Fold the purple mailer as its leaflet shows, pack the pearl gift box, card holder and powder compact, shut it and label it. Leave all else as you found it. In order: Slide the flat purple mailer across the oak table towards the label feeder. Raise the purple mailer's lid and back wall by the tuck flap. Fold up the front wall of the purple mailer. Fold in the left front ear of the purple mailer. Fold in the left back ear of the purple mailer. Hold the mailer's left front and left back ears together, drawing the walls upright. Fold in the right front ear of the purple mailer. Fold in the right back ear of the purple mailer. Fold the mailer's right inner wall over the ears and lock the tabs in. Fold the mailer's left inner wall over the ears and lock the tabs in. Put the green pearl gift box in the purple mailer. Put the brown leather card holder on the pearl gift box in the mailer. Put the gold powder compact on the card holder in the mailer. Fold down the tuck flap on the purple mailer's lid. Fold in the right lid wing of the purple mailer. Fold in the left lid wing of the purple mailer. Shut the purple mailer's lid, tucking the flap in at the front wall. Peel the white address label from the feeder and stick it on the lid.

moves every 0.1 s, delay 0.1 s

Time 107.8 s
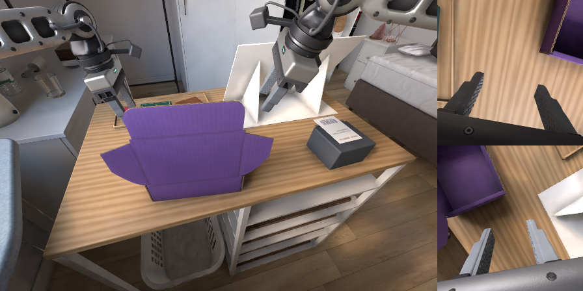C543 R526554339473593525506475597044e603510289 L440572353517598503518500402070e407516283 E492544

hold
B505500500
B511500500
B512500500
hold
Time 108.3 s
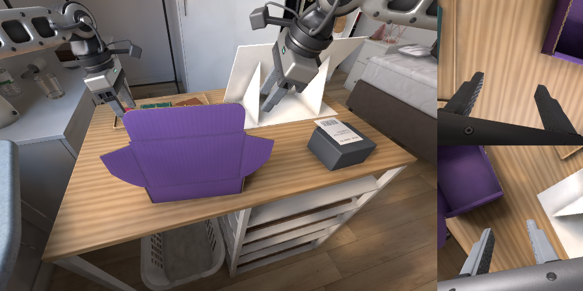C543 R526554340473593526506475597044e603510290 L440572353517598503518500402070e407516284 E492544

hold
hold
hold
hold
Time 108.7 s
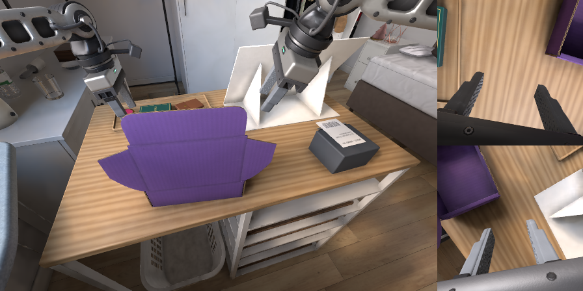C543 R526554340473593525506475597044e603510290 L440572353517598503518500402070e407516284 E492544

hold
hold
L499500500
L498500499 B500500499
R501500500 B500500497
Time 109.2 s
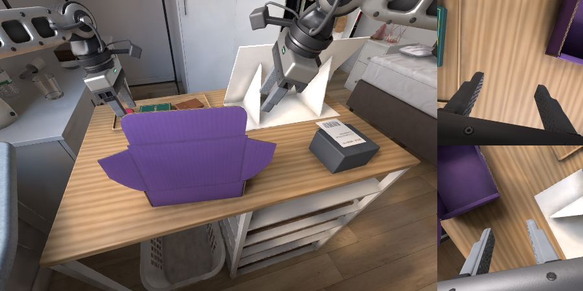C543 R526554339473593525506475597044e603510289 L440572353517598503518500402070e407516283 E492544

R502500500 L499500499500499500500 B500500496
R503500499500501500500 L498500499 B500500495
R502500499 L496500499 B500500493
R502500499 L495500498500499500500 B500500492
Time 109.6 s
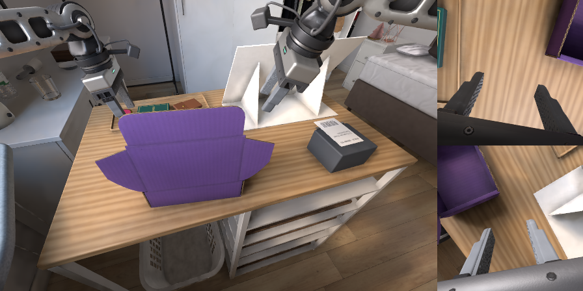C543 R527554339473593526507475597044e604510289 L439572353517598503519500402070e406516283 E492544

R502500500 L495500497 B500500491
R502500500 L493500496500499500500 B500500490
R502500500500501500500 L492500496500498500500 B500500489
R502500499 L491500496500498500500 B500500488
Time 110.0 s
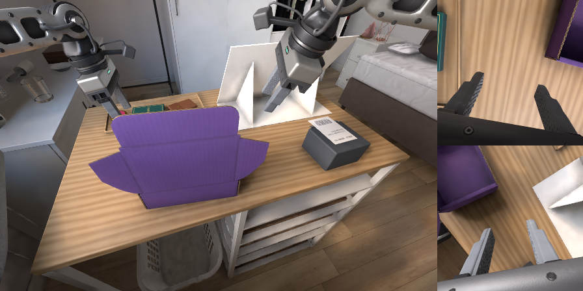C543 R528554339473593526507475597044e605511288 L436572351517598504521500402070e404516281 E492544

R502500499 L490501495500498500500 B500500487
R502500500 L489501494500498500500 B500500486
R503500500500501500500 L488500494500497500500 B500500485
L487500494500497500500 B500500484
